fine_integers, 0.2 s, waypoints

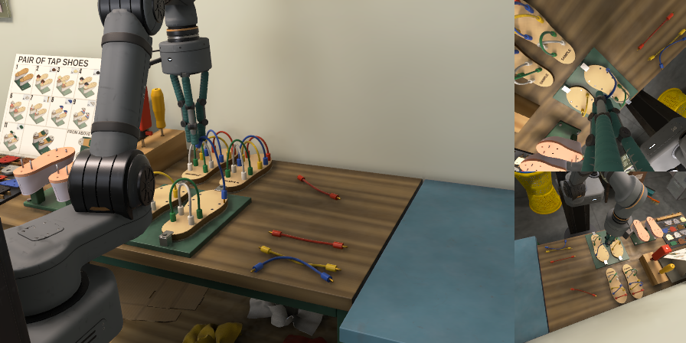R 581 40 171, -6 -6 -100, -9 -99 7, 13. Base. Camera -460 -629 598, 82 42 -39, 43 -90 -6
58117,4040,17076,30710,-1472,-938,1334,0,0,0

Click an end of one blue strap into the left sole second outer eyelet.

58560,6829,15129,29871,-1469,-749,2,-2,11,0
